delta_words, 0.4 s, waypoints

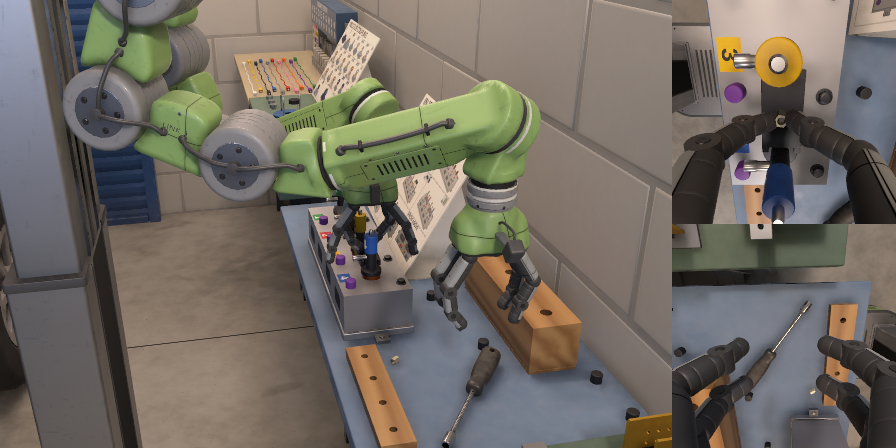R 180 484 809, 0 100 1, -98 0 -19, 55, tips 18 -36 146, 18 35 146, -18 36 146, -18 -36 146. L 49 554 1142, 0 100 0, 99 -1 17, 4, tips 21 7 146, 18 -13 147, -18 -74 147, -18 74 147. Base. Camera 682, -1 41 91, 100 2 0

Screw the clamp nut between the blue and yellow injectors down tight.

R left 1 tipaway 0 open 1t500500500i500500500m500501500r500500500 L left 3 up 25 near 1 cw 1 close 4t498489494i500517494m500501500r500499500 B500500500
